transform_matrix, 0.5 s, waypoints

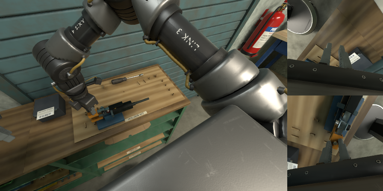R 471 33 134, 0 0 -100, -87 -50 0, 18. L 469 297 194, 0 0 -100, 91 40 0, 20. Base. Head -30 52. Camera 116 -37 595, 53 -31 -79, -50 -87 0
right matrix: 0.499 -0.866 0.001 0.471 -0.866 -0.499 0.001 0.033 -0.001 -0.001 -1.000 0.134; gripper: 0.018
left matrix: -0.404 0.915 -0.004 0.469 0.915 0.404 -0.003 0.297 -0.001 -0.005 -1.000 0.194; gripper: 0.020
base: 0.000 0.000 0.000
head: -0.523 0.905

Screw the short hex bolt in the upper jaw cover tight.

right matrix: 0.832 -0.555 0.001 0.472 -0.555 -0.832 0.002 0.034 0.000 -0.002 -1.000 0.134; gripper: 0.000
left matrix: -0.404 0.915 -0.003 0.469 0.915 0.404 -0.003 0.297 -0.002 -0.004 -1.000 0.195
